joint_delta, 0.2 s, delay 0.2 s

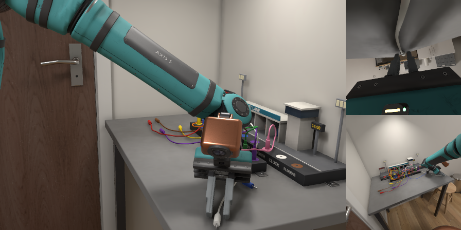R joints 10 6 118 -49 84 129, 550 -256 19, -41 -69 -59, 86 -51 0, 19. Camera 292 -757 342, 31 92 -25, 95 -32 1

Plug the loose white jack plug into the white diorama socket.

R498505503492504508481
